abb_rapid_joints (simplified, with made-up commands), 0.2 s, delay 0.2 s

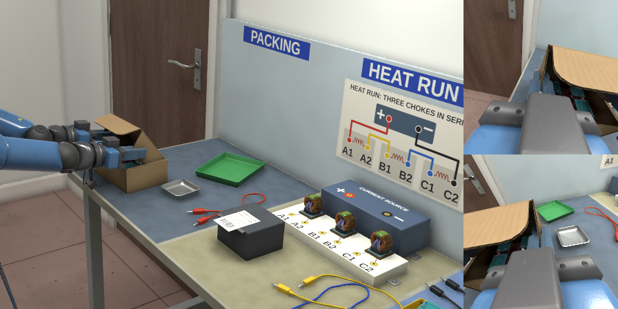R joints -29 -7 76 -119 -24 125, 537 -54 110, 98 14 -15, 14 -99 -1, 7. L joints -34 -9 78 -100 -44 112, 511 107 109, 97 17 -15, 17 -99 1, 7. Torso joints 795. Base. Camera -52 -1445 719, 50 78 -37, 85 -52 5
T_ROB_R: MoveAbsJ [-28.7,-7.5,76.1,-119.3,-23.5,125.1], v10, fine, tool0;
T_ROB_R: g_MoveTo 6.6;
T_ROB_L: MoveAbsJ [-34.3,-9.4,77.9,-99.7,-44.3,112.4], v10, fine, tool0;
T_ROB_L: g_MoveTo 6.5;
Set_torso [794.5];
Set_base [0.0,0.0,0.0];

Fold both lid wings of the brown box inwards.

T_ROB_R: MoveAbsJ [-28.7,-7.5,76.5,-118.0,-23.2,123.7], v30, fine, tool0;
T_ROB_R: g_MoveTo 4.6;
T_ROB_L: MoveAbsJ [-35.1,-10.1,78.7,-99.2,-45.0,112.0], v20, fine, tool0;
T_ROB_L: g_MoveTo 19.5;
Set_base [-0.1,0.1,0.0];
